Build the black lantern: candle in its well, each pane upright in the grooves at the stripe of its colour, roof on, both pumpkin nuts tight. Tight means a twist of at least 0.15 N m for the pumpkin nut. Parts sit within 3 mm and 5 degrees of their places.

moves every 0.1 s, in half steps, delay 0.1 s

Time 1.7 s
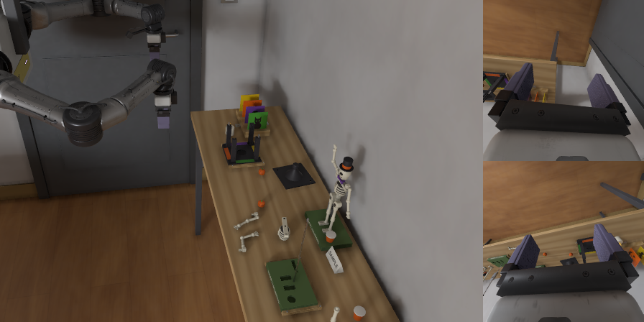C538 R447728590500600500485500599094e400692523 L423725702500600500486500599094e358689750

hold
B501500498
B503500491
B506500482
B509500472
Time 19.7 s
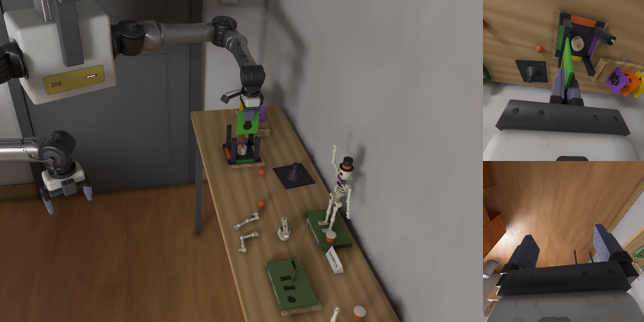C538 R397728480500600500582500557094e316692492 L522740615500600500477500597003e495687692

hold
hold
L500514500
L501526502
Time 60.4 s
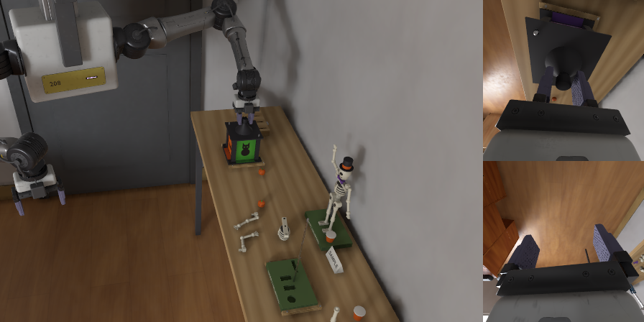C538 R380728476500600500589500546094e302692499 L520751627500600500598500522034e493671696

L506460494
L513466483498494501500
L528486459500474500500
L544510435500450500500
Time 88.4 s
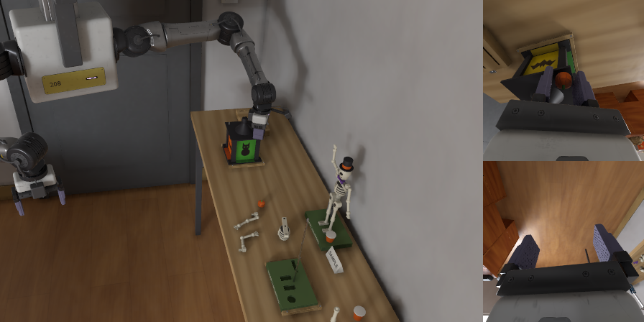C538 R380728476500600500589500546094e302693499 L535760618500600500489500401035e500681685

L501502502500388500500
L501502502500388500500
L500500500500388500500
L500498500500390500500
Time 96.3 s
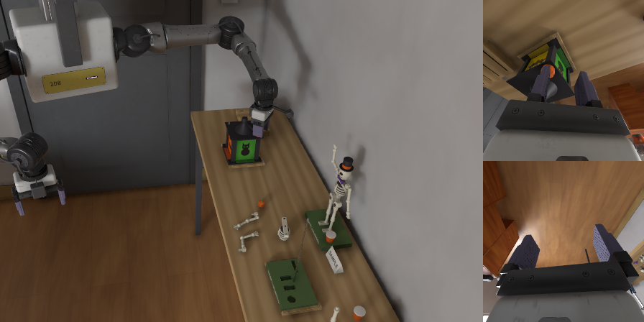C538 R380728476500600500589500546094e302693499 L535751608500600500465500406044e502687680

L504518412502394499500e514558423
L502526419500392500500e510556423
L504522417499394498500
L502526419500394500500
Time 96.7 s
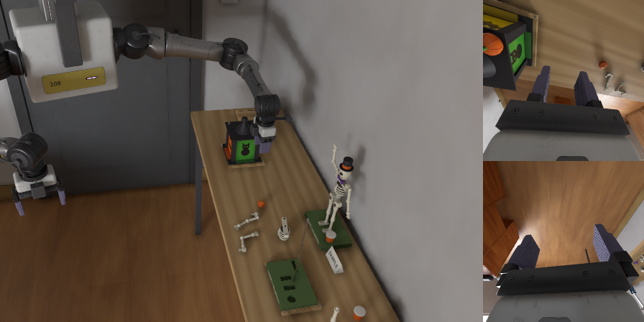C538 R380729476500600500589500546094e302693499 L536755589500600500540500408044e505700664

L502530419500394500500
L505532420500392500500
L504536423500394500500
L502542425500394500500
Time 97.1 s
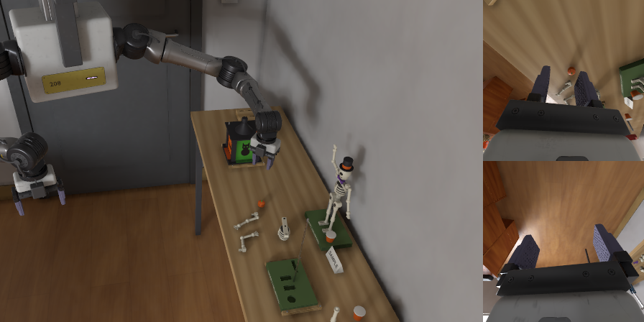C538 R380728476500600500589500546094e302693499 L537761571500600500593500464044e505710646

L502554432499402498500
L503570440501418497500
L502572457500444500500
L501558478500474500500
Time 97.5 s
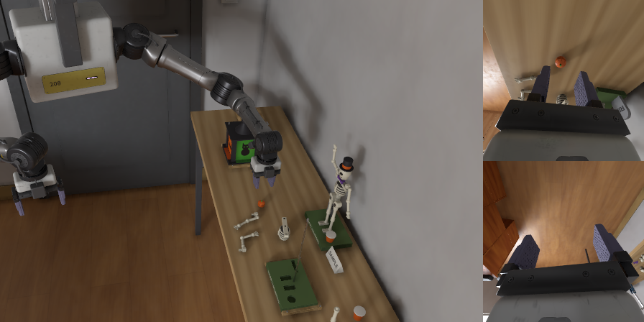C538 R380728476500600500589500546094e302693499 L537773557500600500594500533044e500719629

L503534495
L503514501499500498500
hold
hold
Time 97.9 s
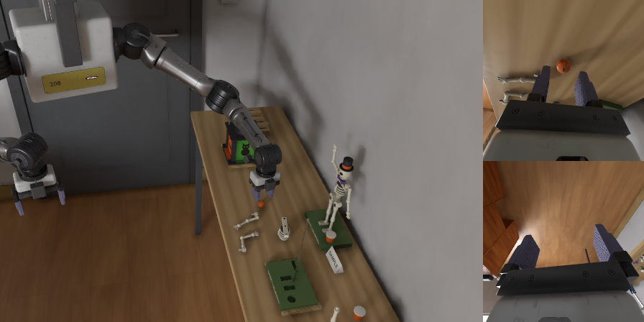C538 R380728476500600500589500546094e302693499 L538781554500600500590500544044e497722623

hold
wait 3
L500502500
hold
hold
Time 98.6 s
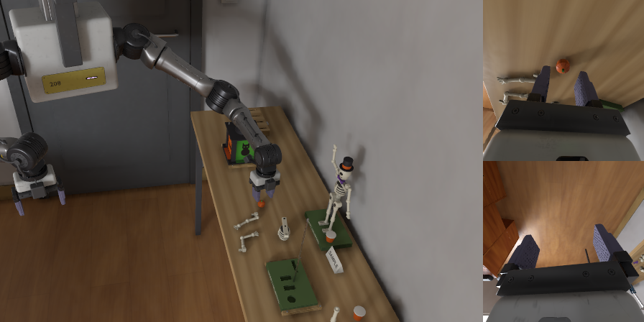C538 R380728476500600500589500546094e302693499 L538781554500600500590500544044e497722623

hold
L499520498
L499540498
L497548499
L498542501500500500469
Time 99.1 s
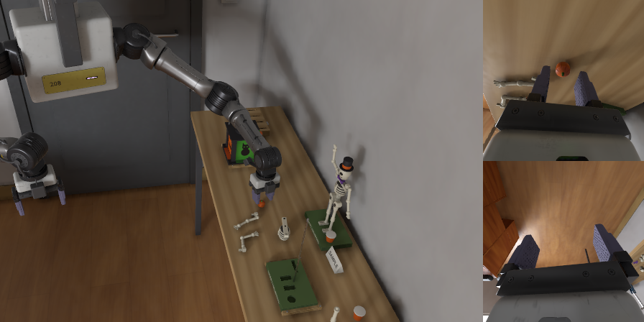C538 R380728476500600500589500546094e302693499 L538786553500600500590500544044e496724622

L501526502
hold
L502500499
hold
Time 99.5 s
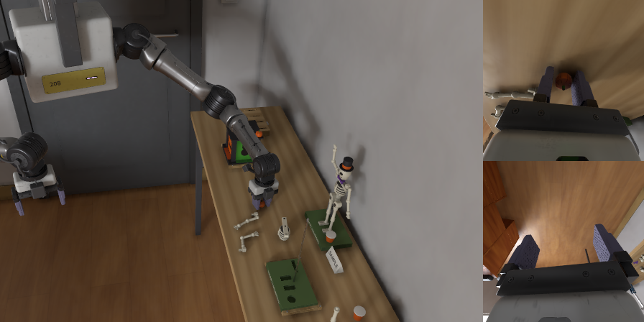C538 R380728476500600500589500546094e302693499 L537792554500600500590500544029e494726620

hold
hold
L500500500
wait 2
L500480500
L497460505500498500500e516480522
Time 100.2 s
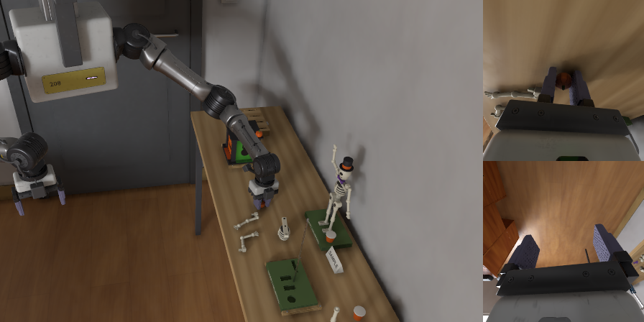C538 R380728476500600500589500546094e302693499 L538792554500600500590500544025e494726620

L492438526500492500500
L482428553500480500500
L472428579500454500500
L463432597501428502500
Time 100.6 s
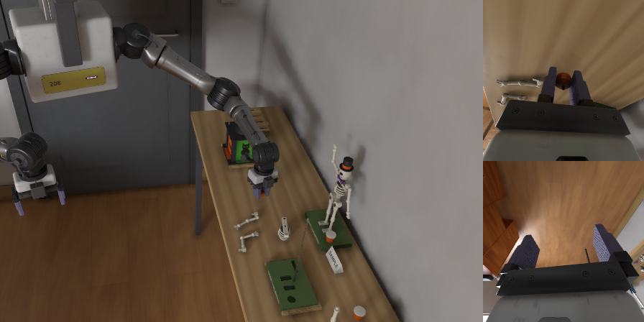C538 R380728476500600500589500546094e302693499 L536780559501600500587500550025e499722631

L459436604501412502500
L460438606501402502500
L458440607501398502500
L458442609501398502500e503402615
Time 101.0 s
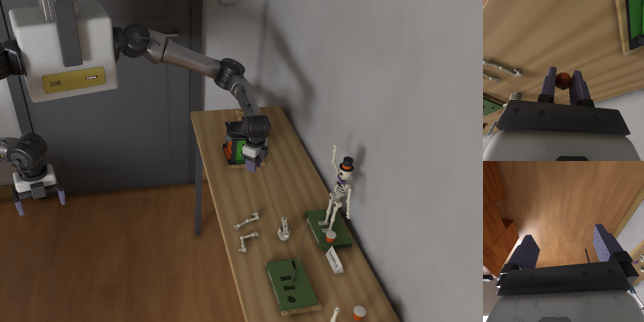C538 R380728476500600500589500546094e302693499 L527766580501600500543500590025e503713658

L458444609499398503500
L458442609499398503500
L458442607501398502500
L457444609501398502500e458330565
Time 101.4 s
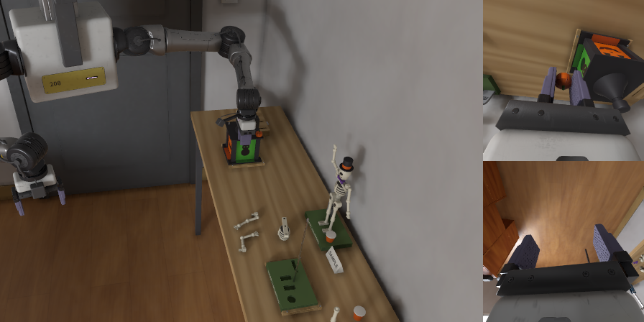C538 R380728476500600500589500546094e302693499 L518753603501600500470501595025e502688681

L457452611501404502500
L457464611498412501500
L463494597500436500500
L470522575501462502500
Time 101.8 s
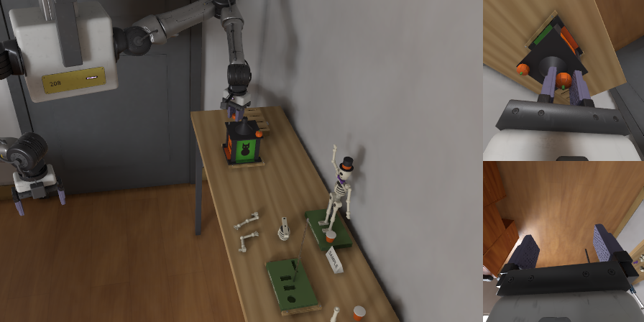C538 R380728476500600500589500546094e302693499 L509743626501600500416501554025e491654693

L482540542501482502500
L495540516
L499532503
L500522500
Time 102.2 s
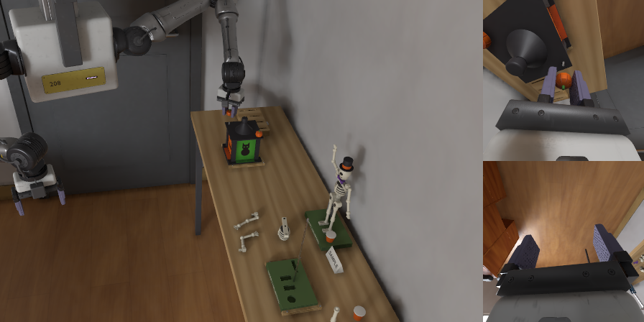C538 R379728476500600500589500546094e302693499 L505750636500600500407500538025e488649695

hold
hold
L502500499
hold
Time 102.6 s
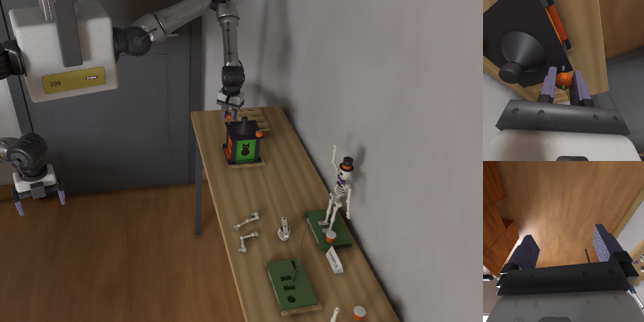C538 R380728476500600500589500546094e302693499 L505753636500600500408500538025e489651694

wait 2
L500510500
L498522501
L497522499
L499516498
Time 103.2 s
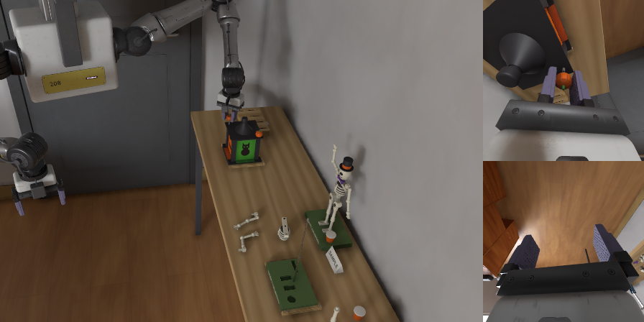C538 R380728476500600500589500546094e302693499 L505755636500600500408500538025e490653694

L502510499
L501510502
L501510502
L500508500
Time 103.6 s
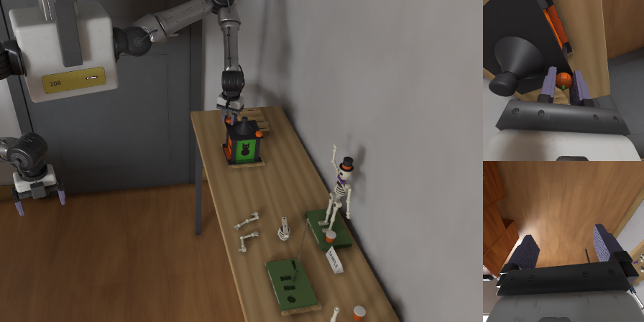C538 R380728476500600500589500546094e302693499 L505758636500600500408500538025e491655693

L500504500
hold
hold
L500502500500550500500
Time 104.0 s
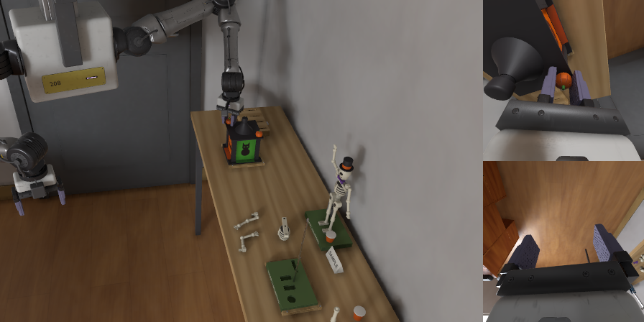C538 R380728476500600500589500546094e302693499 L505759636500600500408500538025e491655693

L500502500500598500500
L500502500500620500500
L500502500500622500500
L499502498500622500500
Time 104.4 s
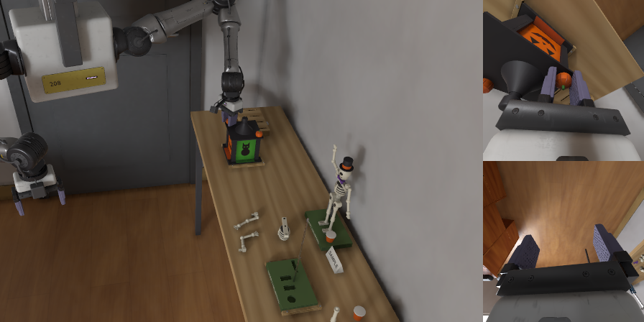C538 R380728476500600500589500546094e302693499 L505759636500600500442500582025e491655692

L499502498500622500500
L501502497500622500500
L501502497500622500500
L501502497500622500500
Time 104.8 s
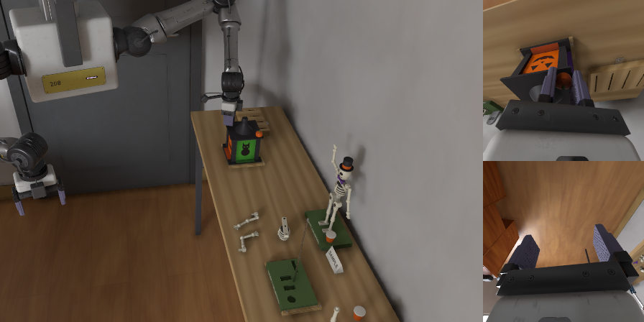C538 R380728476500600500589500546094e302693499 L505759637500600500528500596025e492654691

L499502498500622500500
L499502498500622500500e500502500
L499502498500622500500
L499502498500622500500
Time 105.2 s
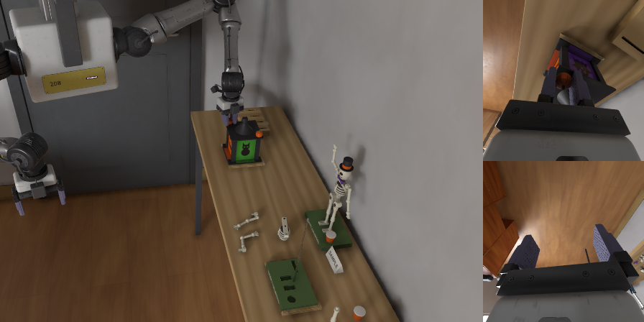C538 R380728476500600500589500546094e302693499 L505759637500600500592500539025e492653690

L499502496500622500500
L499502496500622500500
L499502498500620500500
L499502498500620500500
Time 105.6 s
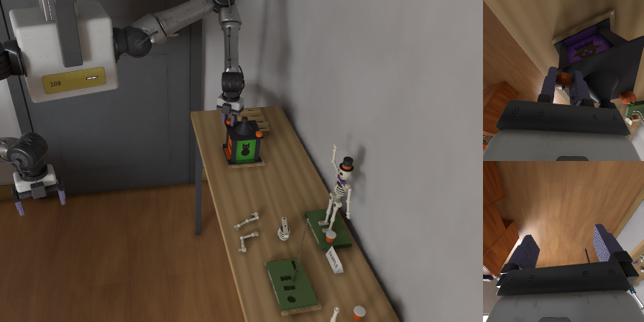C538 R380728476500600500589500546094e302693499 L505759636500600500588500453025e492652690

L499502498500622500500
L497502499500622500500
L498502501500620500500
L498502501500620500500
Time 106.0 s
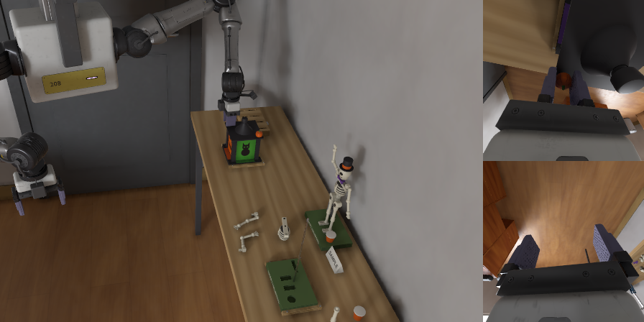C538 R380728476500600500589500546094e302693499 L505759636500600500519500402025e492651688

L498502501500620500500
L498502501500620500500
L498502501500614500510
L498502501500574500500
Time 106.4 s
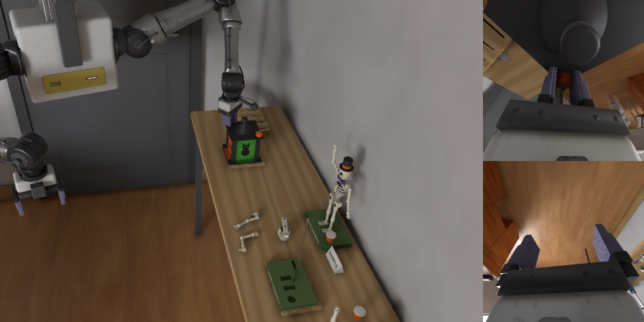C538 R380728476500600500589500546094e302693499 L505759636500600500436500423025e492650687

L499502503500530500500
hold
hold
hold
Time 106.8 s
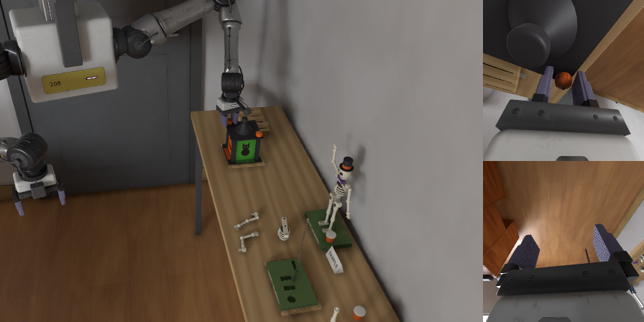C538 R379728476500600500589500546094e302693499 L505760637500600500414500449035e493650687

hold
hold
L500500500500452500500
L500500500500404500500
L500500500500382500500
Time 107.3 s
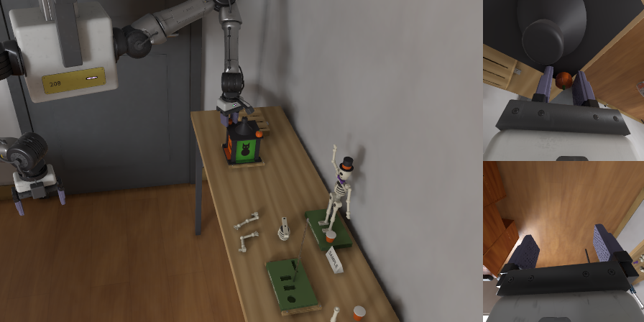C538 R380728476500600500589500546094e302693499 L505759636500600500428500430035e492650687

L500500500500382500500
L499500498498382501500
L499500498498382501500
L500500500500382500500e499510509
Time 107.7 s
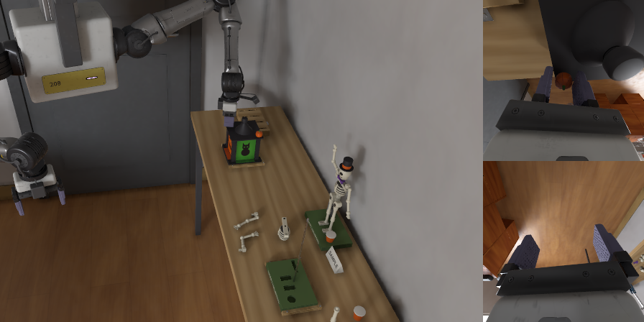C538 R380728476500600500589500546094e302693499 L505759636500600499507499400035e492651688

L500500500500382500500
L500500500500382500500
L500500500501382502500
L500500500501382502500
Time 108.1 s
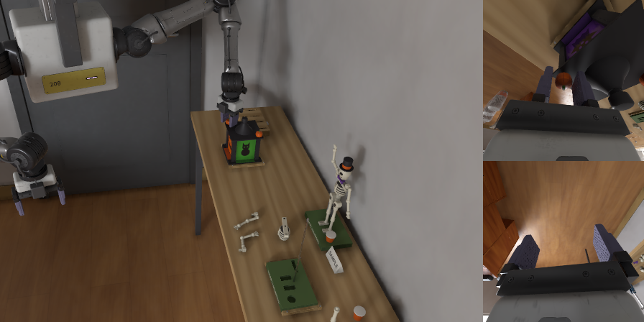C538 R380728476500600500589500546094e302693499 L505759636500600500581500441035e492652689

L500500500500382500500
L500500500500380500500
L500500500500380500500
L500500500500382500500
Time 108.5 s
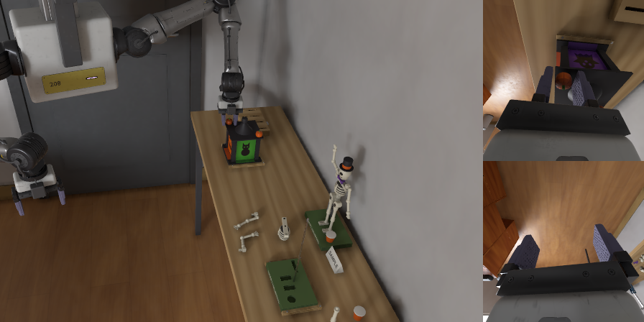C538 R380728476500600500589500546094e302693499 L505759636500600500597500525035e492653690

L500500500500382500500
L500500500500382500500
L500500500500382500500
L500500500500382500500
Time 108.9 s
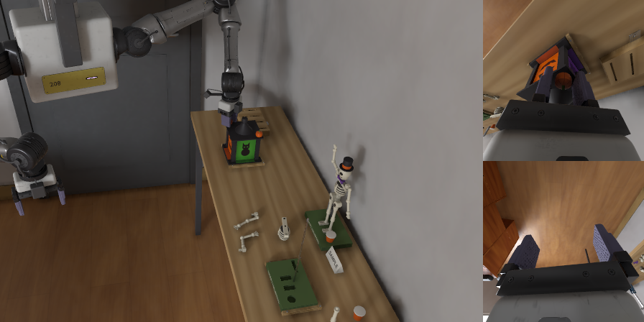C538 R380728476500600500589500546094e302693499 L505759636500600500544500590035e492654691

L500500500500382500500
L500500500500382500500e499508509
L500500500500382500500
L500500500498382501500
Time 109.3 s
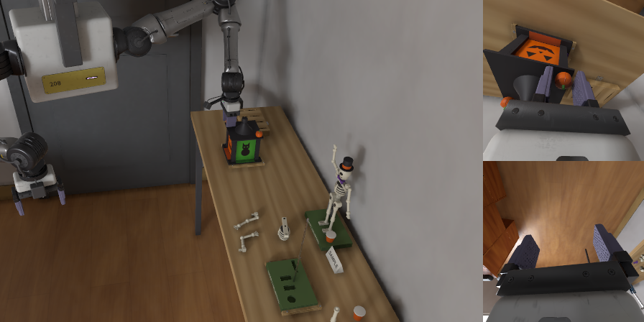C538 R380728476500600500589500546094e302693499 L505759636500600500459500591035e492655692

L500500500498390501477
L500500500500428500500
L500500500500470500500
hold
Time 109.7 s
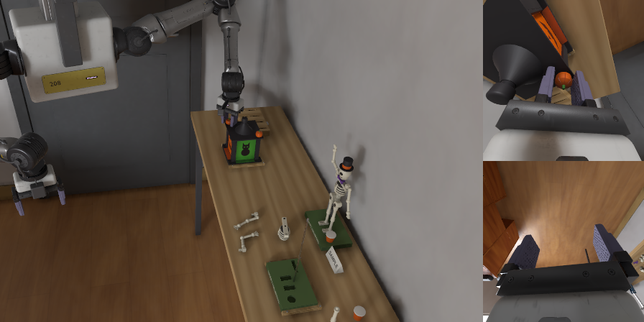C538 R380728476500600500589500546094e302693499 L505759636500600500412500548027e491655693

L500500500500508500500
L500500500500550500500
L500500500500594500500
L500500500500616500500
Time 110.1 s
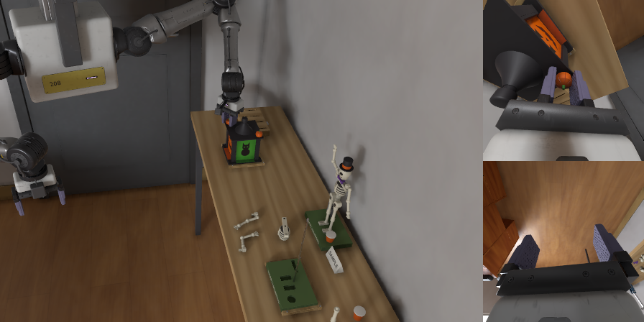C538 R380728476500600500589500546094e302693499 L505759636500600500426500567026e491655693

L500500500500620500500
L500500500500620500500
L500500500500620500500
L498500501500622500500
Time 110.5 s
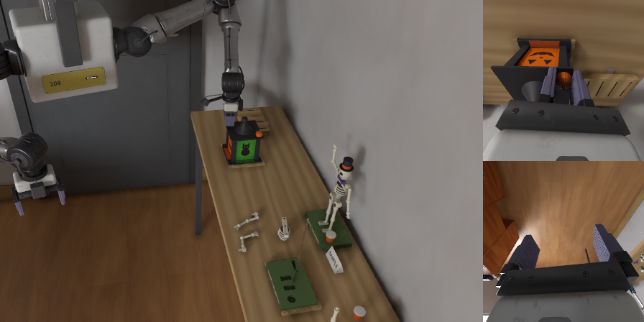C538 R380728476500600500589500546094e302693499 L505759636500600500505500600026e492654691

L498500501499622498500
L500500500500622500500
L500500500500620500500
L500500500500620500500
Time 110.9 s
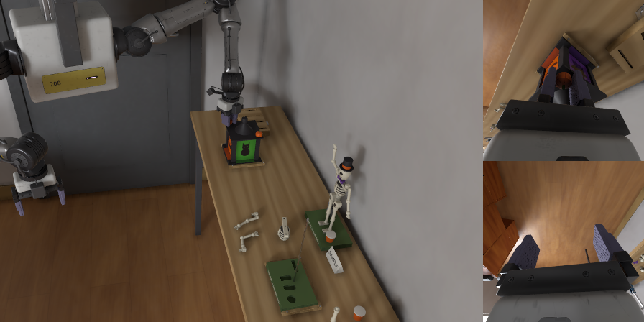C538 R380728476500600500589500546094e302693499 L505759636500600500581500559026e492653690

L501500502500620500500
L501500502500620500500e500500500
L500500500500620500500
L500500500499620498500
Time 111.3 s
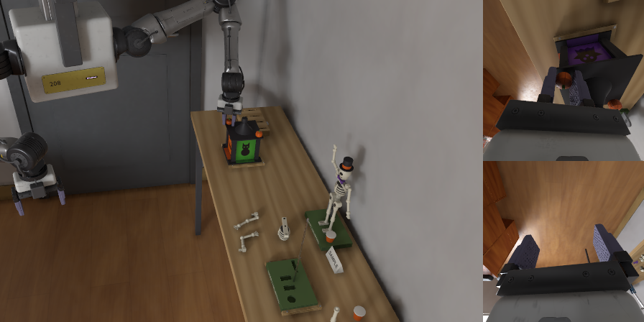C538 R380728476500600500589500546094e302693499 L505759636500600500597500475026e492653690

L500500500500622500500
L500500500500622500500
L500500500500622500500
L500500500500620500500
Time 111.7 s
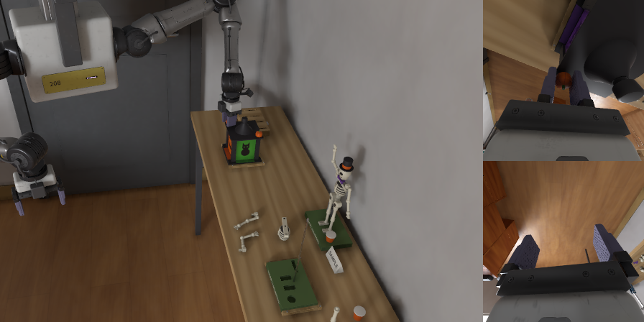C538 R380728476500600500589500546094e302693499 L505759636500600500541500409026e492652689

L502500499500620500500
L502500499500620500500
L502500499500622500500
L500500500500622500500
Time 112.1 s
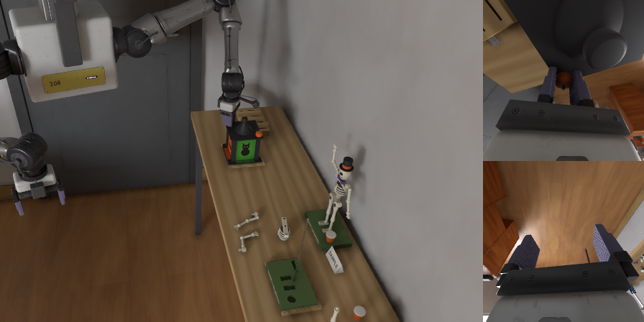C538 R379728476500600500589500546094e302693499 L505759636500600500455500411026e493651688

L500500500500612500510
L499500498498572501509
L499500498498530501500
L500500500500508500500
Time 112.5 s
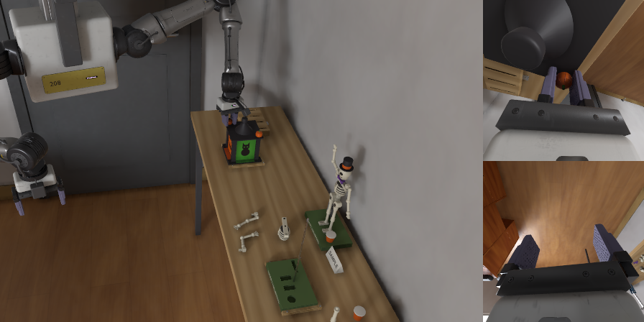C538 R380728476500600500589500546094e302693499 L505760636500600500410500457026e493650687

hold
L500500500
hold
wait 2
L500500500500450500500
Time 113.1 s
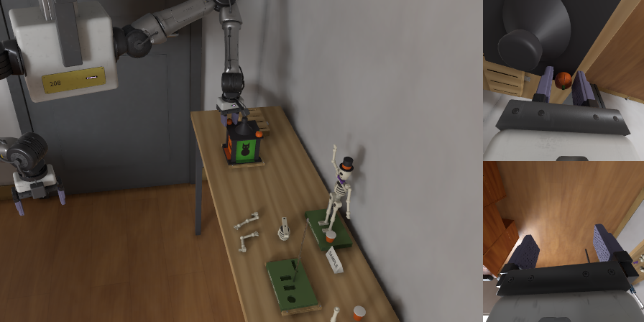C538 R380728476500600500589500546094e302693499 L505759636500600500409500458035e493650687

L500500500500400500500
L500500500500380500500
L500500500500380500500
L500500500500380500500
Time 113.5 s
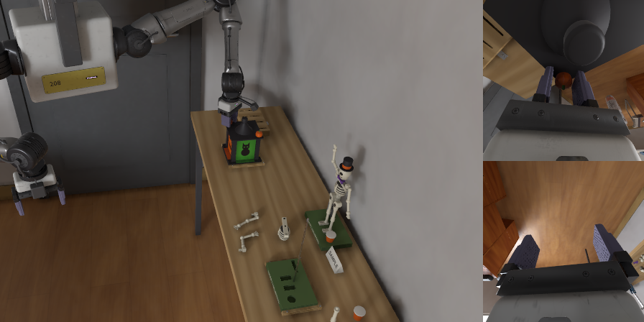C538 R380728476500600500589500546094e302693499 L505759636500600500456500410035e493650687

L500500500500380500500
L500500500500380500500e498510507
L500500500500380500500
L500500500500378500500
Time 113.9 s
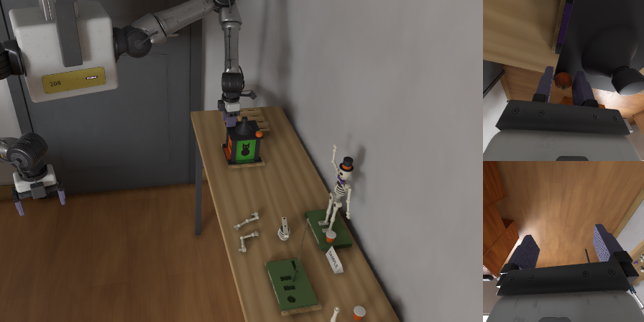C538 R380728476500600500589500546094e302693499 L505760636500600500542500409035e492651689

L500500500500378500500
L500500500500380500500
L500500500500380500500
L500500500500380500500
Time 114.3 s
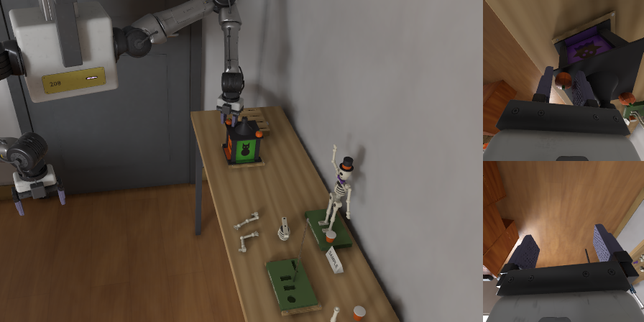C538 R380728476500600500589500546094e302693499 L505759636500600500597500476035e492652690

L500500500500378500500
L500500500500378500500
L500500500500380500500
L500500500500380500500
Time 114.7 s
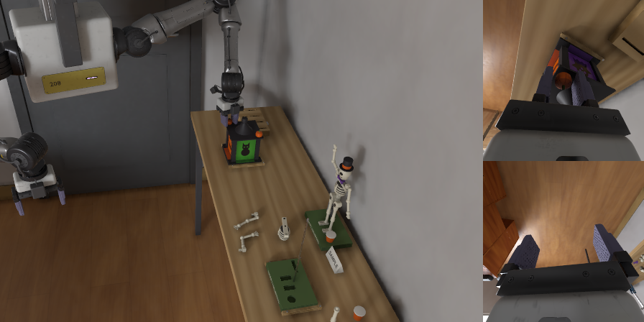C538 R380728476500600500589500546094e302693499 L505760636500600500580500560035e492653690

L500500500498378501500
L500500500498378501500e497508509
L500500500500380500500
L500500500500380500500
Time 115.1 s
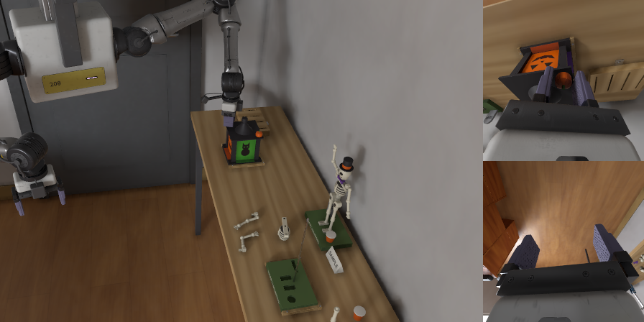C538 R380728476500600500589500546094e302693499 L505759636500600499503500600035e492654691

L500500500500380500500
L500500500500380500500
L500500500500386500478
L500500500500426500500
